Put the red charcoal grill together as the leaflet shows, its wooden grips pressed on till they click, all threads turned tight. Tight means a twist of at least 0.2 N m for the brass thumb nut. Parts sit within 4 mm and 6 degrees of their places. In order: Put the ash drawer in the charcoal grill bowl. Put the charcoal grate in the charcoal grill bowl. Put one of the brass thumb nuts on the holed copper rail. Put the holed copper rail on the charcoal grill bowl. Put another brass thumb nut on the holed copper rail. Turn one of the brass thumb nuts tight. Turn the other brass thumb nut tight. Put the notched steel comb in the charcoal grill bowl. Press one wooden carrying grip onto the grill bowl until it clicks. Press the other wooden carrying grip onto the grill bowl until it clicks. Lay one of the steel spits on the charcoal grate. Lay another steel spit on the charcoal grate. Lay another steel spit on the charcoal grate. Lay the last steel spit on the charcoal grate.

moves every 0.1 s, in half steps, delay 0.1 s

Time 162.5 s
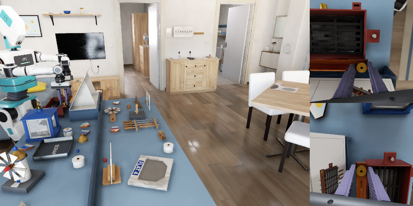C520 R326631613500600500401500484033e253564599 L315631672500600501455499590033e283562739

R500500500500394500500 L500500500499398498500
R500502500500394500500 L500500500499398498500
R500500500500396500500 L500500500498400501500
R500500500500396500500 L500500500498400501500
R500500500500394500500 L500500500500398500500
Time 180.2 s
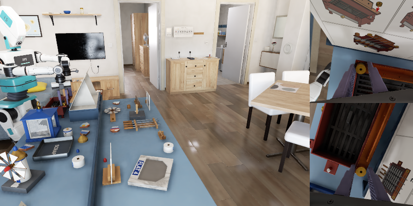C520 R326632613500600500586500551034e253563599 L315632672500600501560500420033e283563739

R500500500500394500500 L500500500499396498500
R500500500500394500500 L500500500499394498500
R500500500500400500500 L500500500500398500500
R500500500500436500500 L500500500500436500500
R500500500500476500500 L500500500500478500500
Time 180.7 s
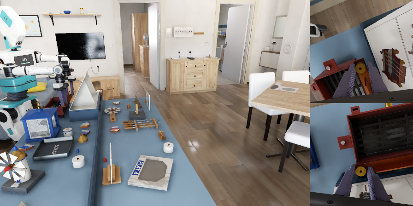C520 R326632613500600500508500600034e253563599 L315632672500600501600500503033e283563739

R500500500
R500500500500500500467 L500500500500500500467
hold
hold
hold
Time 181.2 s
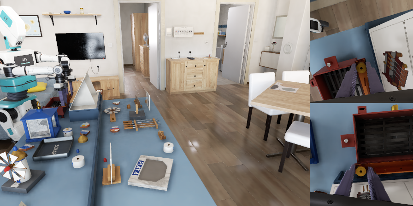C520 R326632613500600500503500600034e253563598 L314632672500600501600500507025e283563739

hold
hold
R501502502500506500500 L504500501500504500500
R501502502500542500500 L504500501500540500500
R502502501500582500500 L504500501500584500500
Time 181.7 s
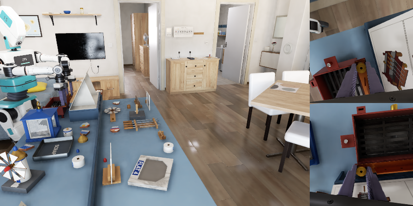C520 R326632613500600499509501600026e253563598 L314632672500600501600500502024e283563739

R502500501500600500500 L504500501500602500500
R502500501500606500500 L504500501500606500500
R501500502500606500500 L504500501500608500500
R501500502500606500500 L504500501500608500500
R501500502500606500500 L506500500500606500500
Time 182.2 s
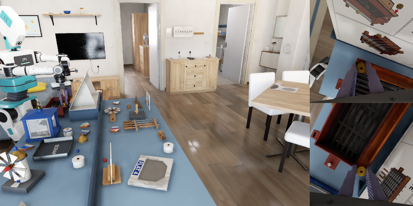C520 R326632613499600500587501549026e253563599 L314632672500600500558500419024e283563740

R501500502500606500500 L506500500500606500500
R500500500500606500500 L506500500500608500500
R501500498500606500500 L506500500500608500500
R499500498500606500500 L506500500500606500500
R499500498500606500500 L506500498500606500500
